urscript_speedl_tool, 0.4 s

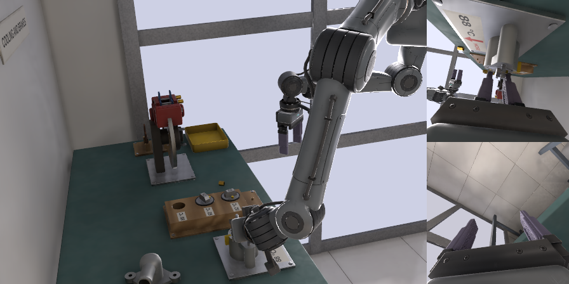R 212 645 1436, 0 100 0, -55 0 -83, 94. L 29 624 939, -18 51 84, -98 0 -21, 24. Base. Camera 715, -3 40 92, 100 7 0

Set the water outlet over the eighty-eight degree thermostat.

speedl(in_tool([0.000, 0.000, 0.000, 0.00, 0.00, 0.00]), a=5) # right
rq_move(0) # right
speedl(in_tool([-0.100, 0.001, -0.059, 0.00, 0.00, 0.00]), a=5) # left
rq_move(189) # left
set_base([0.000, 0.000, 0.000])
